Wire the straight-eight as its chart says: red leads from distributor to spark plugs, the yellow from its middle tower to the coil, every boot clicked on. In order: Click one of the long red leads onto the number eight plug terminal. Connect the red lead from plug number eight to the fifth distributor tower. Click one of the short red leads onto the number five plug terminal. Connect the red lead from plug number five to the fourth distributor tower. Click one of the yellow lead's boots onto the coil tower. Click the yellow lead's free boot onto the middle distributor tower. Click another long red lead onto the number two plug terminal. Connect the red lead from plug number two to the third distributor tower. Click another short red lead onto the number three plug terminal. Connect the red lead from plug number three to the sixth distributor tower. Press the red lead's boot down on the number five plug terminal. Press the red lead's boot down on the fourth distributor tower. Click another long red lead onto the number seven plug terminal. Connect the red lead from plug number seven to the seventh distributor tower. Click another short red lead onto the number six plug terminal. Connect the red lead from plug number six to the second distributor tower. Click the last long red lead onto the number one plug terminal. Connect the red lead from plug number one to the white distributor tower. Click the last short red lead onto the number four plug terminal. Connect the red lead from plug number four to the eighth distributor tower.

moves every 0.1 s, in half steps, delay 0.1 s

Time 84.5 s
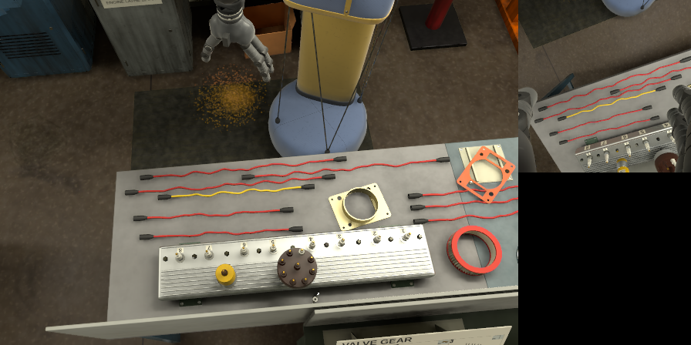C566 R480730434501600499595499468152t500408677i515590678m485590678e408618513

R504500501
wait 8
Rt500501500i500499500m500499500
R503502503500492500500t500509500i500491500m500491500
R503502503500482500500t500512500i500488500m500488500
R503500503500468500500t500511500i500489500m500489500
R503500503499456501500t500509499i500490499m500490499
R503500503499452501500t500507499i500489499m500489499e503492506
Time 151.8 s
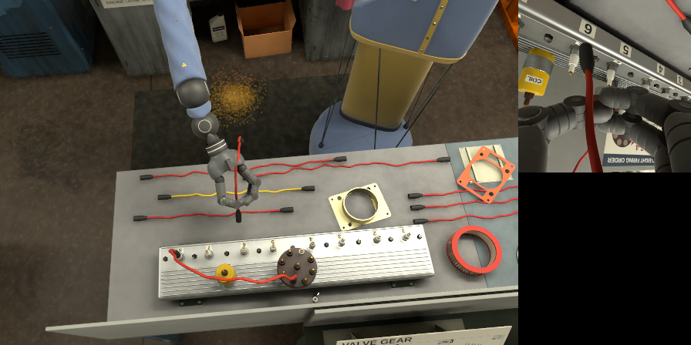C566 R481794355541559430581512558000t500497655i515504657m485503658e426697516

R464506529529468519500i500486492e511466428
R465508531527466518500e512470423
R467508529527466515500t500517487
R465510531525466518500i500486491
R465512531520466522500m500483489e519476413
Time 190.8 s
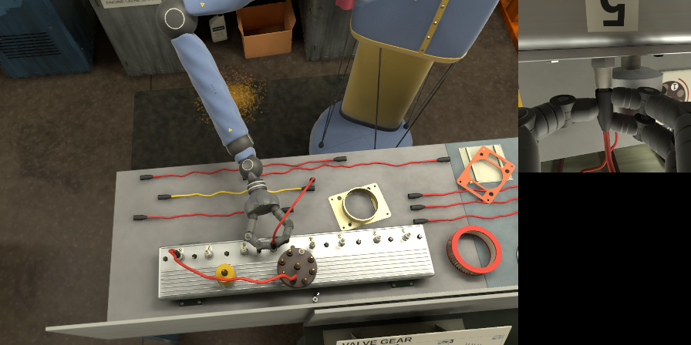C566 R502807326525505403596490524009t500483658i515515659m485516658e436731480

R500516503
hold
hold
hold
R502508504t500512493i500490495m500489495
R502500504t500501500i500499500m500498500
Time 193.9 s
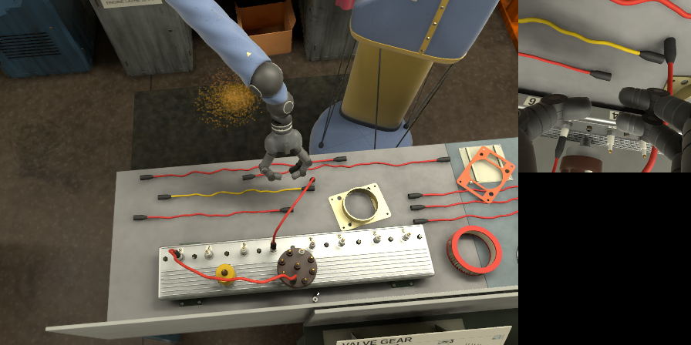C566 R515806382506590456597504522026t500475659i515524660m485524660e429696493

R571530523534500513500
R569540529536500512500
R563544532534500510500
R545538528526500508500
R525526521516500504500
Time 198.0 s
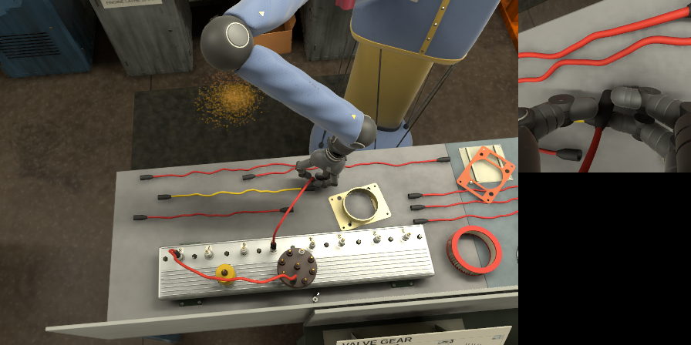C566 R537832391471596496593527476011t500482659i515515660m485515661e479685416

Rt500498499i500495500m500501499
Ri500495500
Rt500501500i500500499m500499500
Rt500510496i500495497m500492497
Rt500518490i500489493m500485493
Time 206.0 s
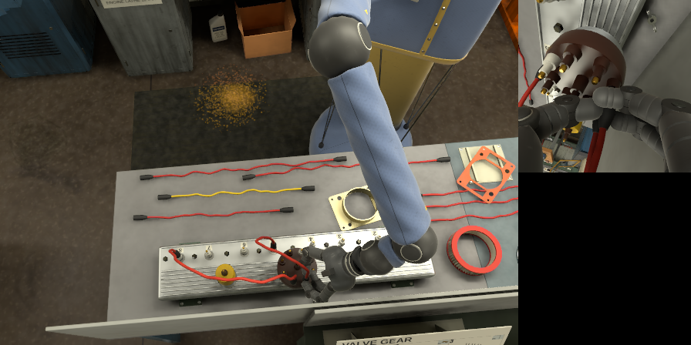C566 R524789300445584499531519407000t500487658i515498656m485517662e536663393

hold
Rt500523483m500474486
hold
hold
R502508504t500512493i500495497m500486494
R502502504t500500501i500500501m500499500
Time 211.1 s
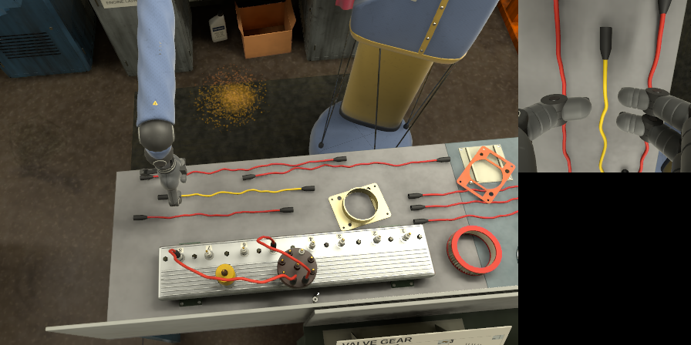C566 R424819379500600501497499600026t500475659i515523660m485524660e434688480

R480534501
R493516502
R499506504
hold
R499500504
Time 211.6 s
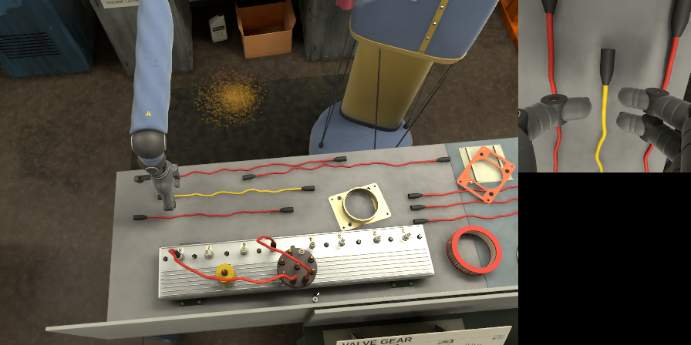C566 R419827379500600500494500600026t500475659i515523660m485524660e434692479

R496504504t500504500i500496501m500496500
R479524502t500505500m500495500
R462542502i500495500m500495500e512540461
R460544504500498503500t500504500i500494500m500495500e510552466
R469536504i500495500m500495500
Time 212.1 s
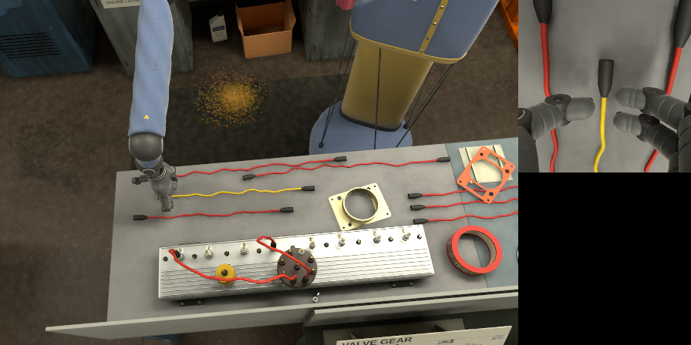C566 R416830379500600500494500600019t500478659i515520661m485521660e434696477

R483526503t500503500i500495500m500495500
R494516503t500498500i500499500m500495500
R497510503m500498500
R499508501t500508495i500493496m500493496
R499508501t500518490i500486493m500488493
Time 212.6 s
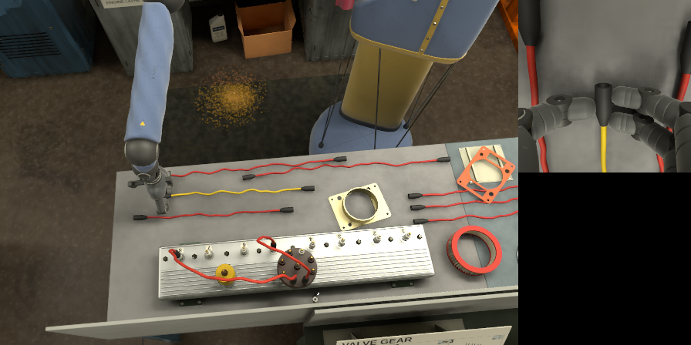C566 R410837379499600500493500600013t500479659i515516660m485515660e434701476

Rt500524485i500481489m500482489
Rt500522487
R500504503i500481490m500482490
R500500503t500521487
R500494503i500480490
R500486503
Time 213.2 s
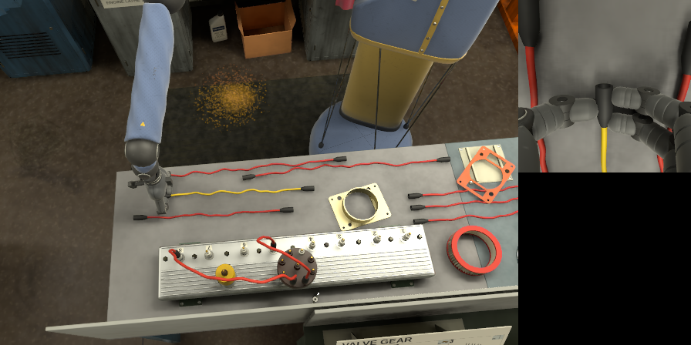C566 R410838379498600500494500600009t500483657i515515659m485514659e435701476

R500478503
R500468503
R500462503
R500466503
R497478503
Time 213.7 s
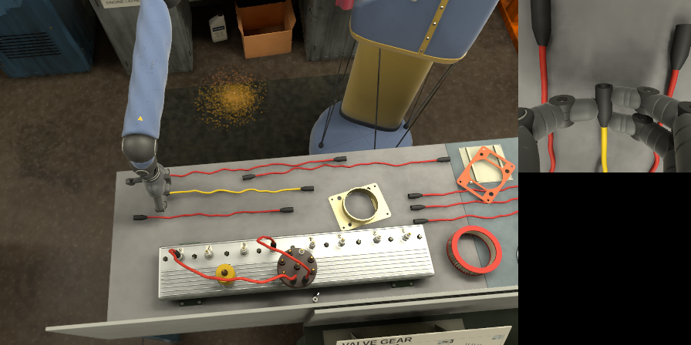C566 R410832379498600500493500600009t500483657i515514660m485514659e434698478

R497490503
hold
hold
R500492503496506499500
R501478501489512497500
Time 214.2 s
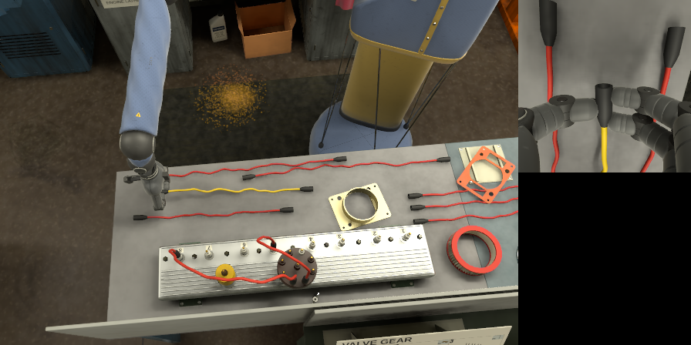C566 R410828379498600500493500600009t500483657i515514660m485514659e434696479

R503460497480520495500
R503446494471528492500
R505438494466534487500
R505434491463536484500
R507432490464536483500
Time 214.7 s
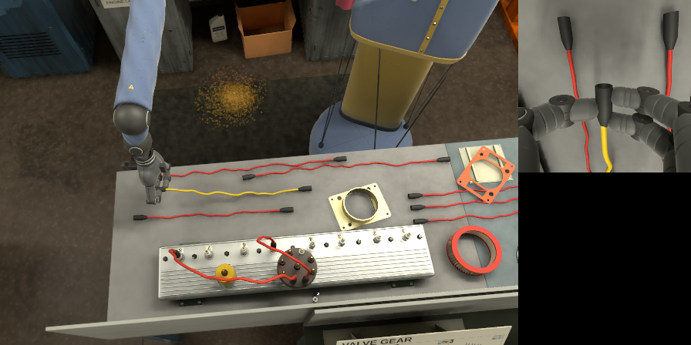C566 R411816377502598479516520597009t500483657i515514660m485514659e428696499

R510432490464534480500
R519438482464534477500e492514570
R533446476463532476500e496518560
R550456470462530473500e500524547
R564464464464528468500e502524532
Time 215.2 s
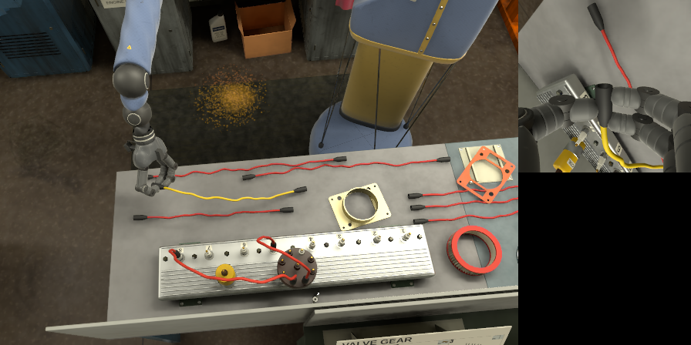C566 R416798371506585447551543575009t500483657i515514660m485514659e425699524

R574470460464528466500e501524520
R577472460464526466500
R577472460465524464500
R577474460464522463500
R578474458464518460500
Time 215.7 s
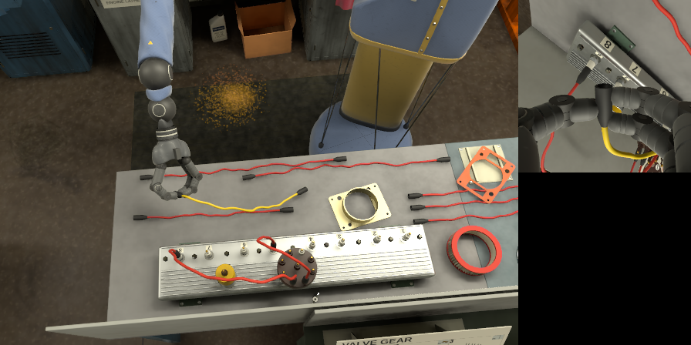C566 R435788359511561421580542543009t500483657i515514660m485514659e426705534

R575474458465516459500
R575474455466514460500e500534453
R572476456468512461500e501536441
R560482454471508467500
R543492455478506474500
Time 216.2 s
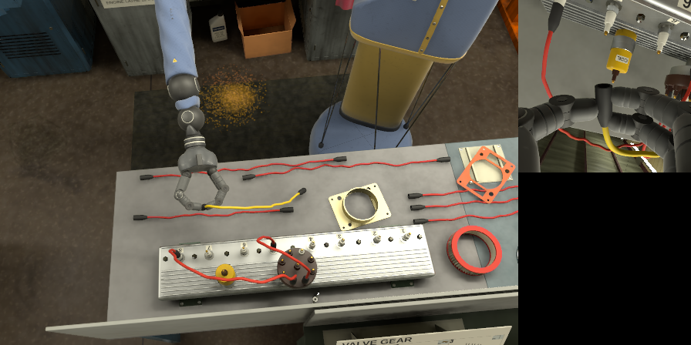C566 R456779346514529405596519520009t500483657i515514660m485514659e426713529

R531498455484504479500
R523500453487502485500
R516502449488502489500
R510504446491502492500
R510506446494500492500e512526423
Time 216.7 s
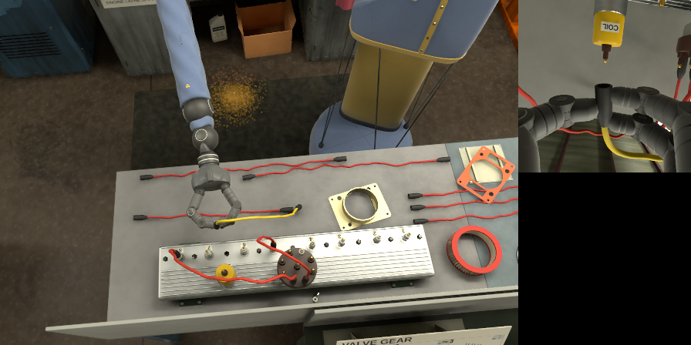C566 R464777331514513402599504515009t500483657i515514660m485514659e427722515

R508504445494500492500e515526420
R507504446494502492500e518530423
R508506447494502492500e519532427
R508504445494502492500e522534424
R507504446494502492500e523534429
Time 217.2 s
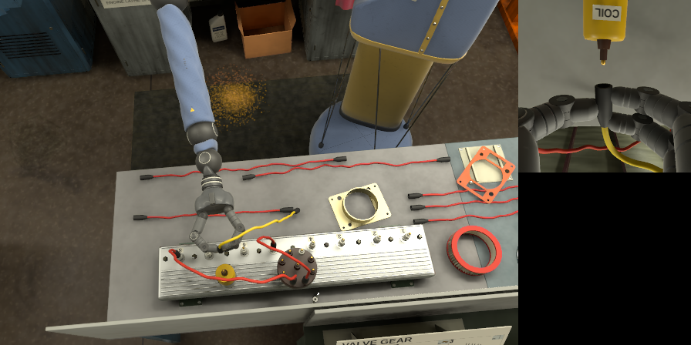C566 R466779315515506401599497515009t500483657i515514660m485514659e430728499

R504504457494500495500e522530436
R505504472496500496500e518522451
R502500486
R499498499
hold
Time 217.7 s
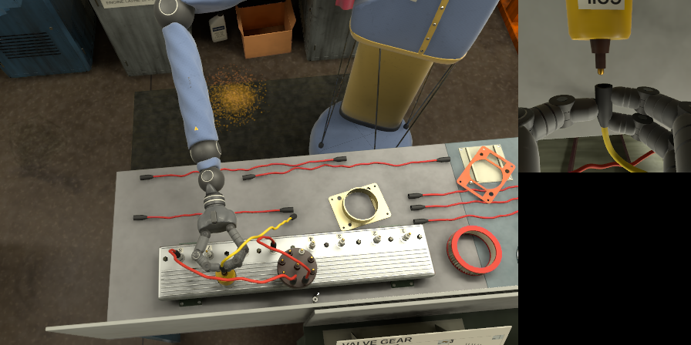C566 R468780304515502401599493515009t500483657i515514660m485514659e434732489

hold
hold
hold
hold
R500498503
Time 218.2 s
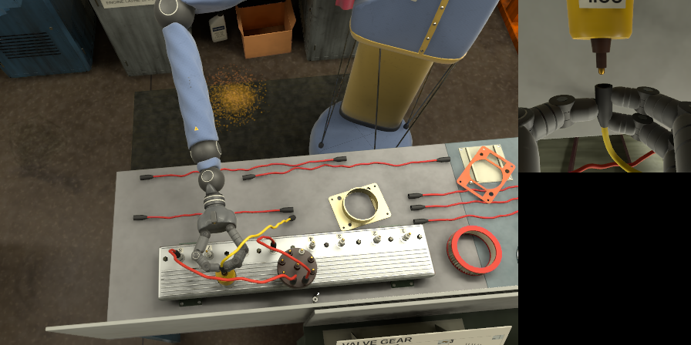C566 R468780304515502401599493514009t500483657i515514660m485514659e434733489

hold
hold
hold
R496508502501500499500
R494516500503500497500
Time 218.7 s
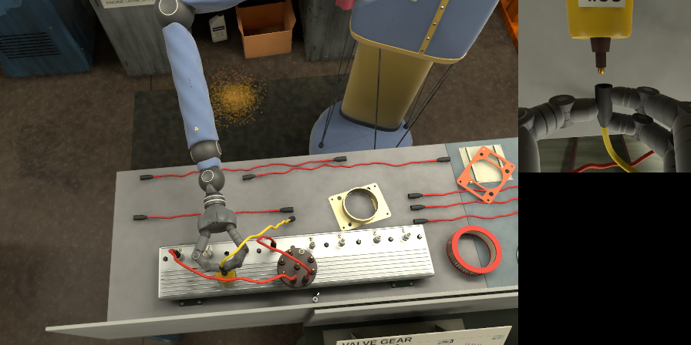C566 R468780304515502401599493514009t500483657i515514660m485514659e434732489

R496520502503500497500
R499520504
R499518504
R499518504
R499518504
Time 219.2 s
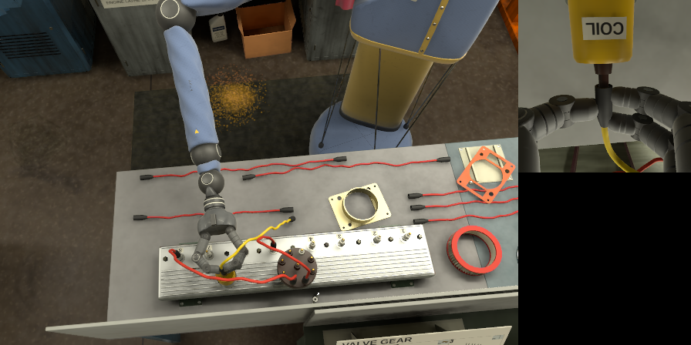C566 R467785304515503401599491514009t500483657i515514660m485514659e435735488

R499522504
R499526504
R499526504
hold
hold
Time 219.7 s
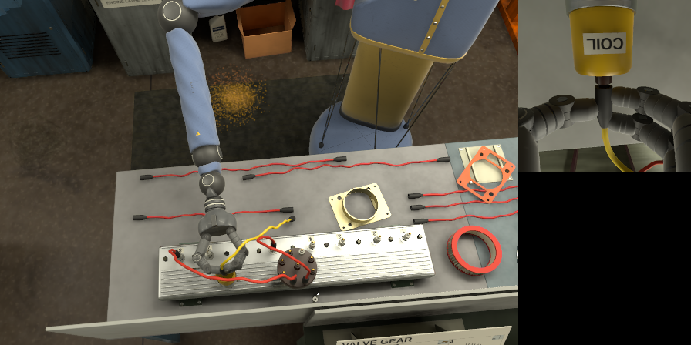C566 R467787304515502401599492514009t500483657i515514660m485514659e435737487

R499528504
R499532504
hold
hold
hold
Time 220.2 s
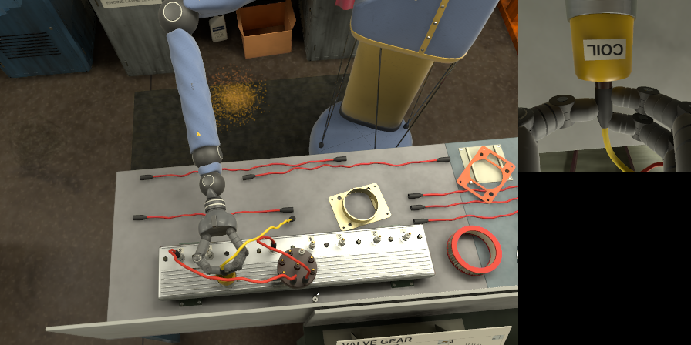C566 R467788304515503401599492514009t500483657i515514660m485514659e436737487

R499512504t500521487i500481489m500482490
R499502504t500512493i500490494m500491495e505502483
R499500504t500499500i500503499m500503500
Rt500492502i500509500m500509501
Rt500491502i500509500m500510501
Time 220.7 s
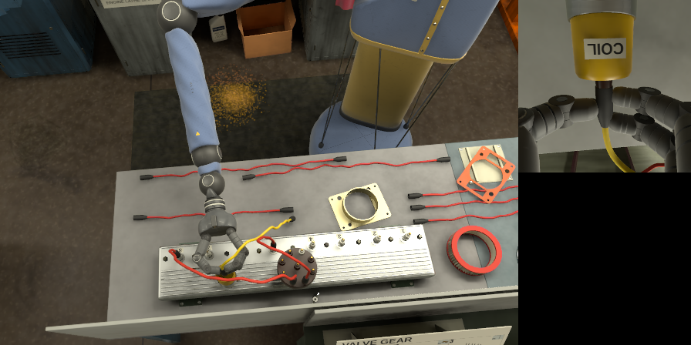C566 R467788304515503401599491514010t500482657i515515660m485515659e435736487

R499498507t500492502i500508501m500509501
R496494518t500497500i500503500m500504500
R495494531m500501500
R493492543t500501500m500499500
R493492554t500501500
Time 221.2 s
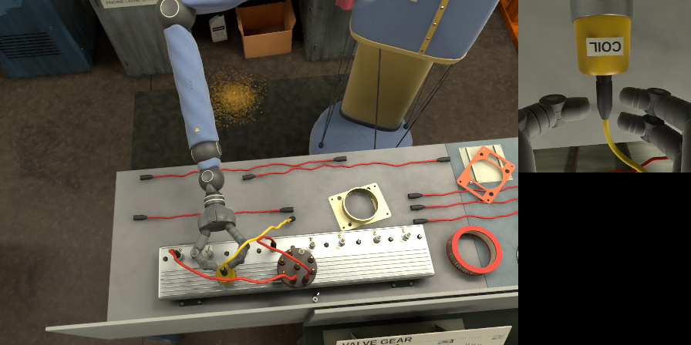C566 R467787308514503401599491514028t500474658i515524660m485525660e434735491

R486492573m500499500e488490541
R484490590e485482557
R483486600e485482568
R485486604e487480575
R486486602503500500500e489476572
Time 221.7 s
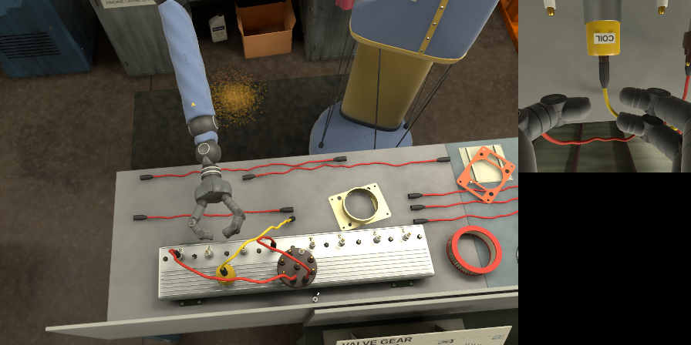C566 R463784331514503401599491514027t500474659i515524660m485524660e429730509

R488486594508500500500e491468571
R495484578520500497500
R503482561531500496500
R510482542541500497500
R515482531549502497500
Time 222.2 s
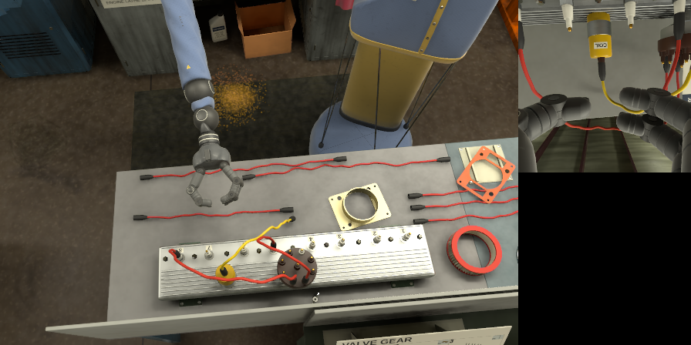C566 R463780352513521403599487510027t500475659i515524660m485524660e427718533

R516484526552504497500
R515484525552506497500
R522492523551508499500
R533504520552508500500e496466402
R547522514550510500500e498468377
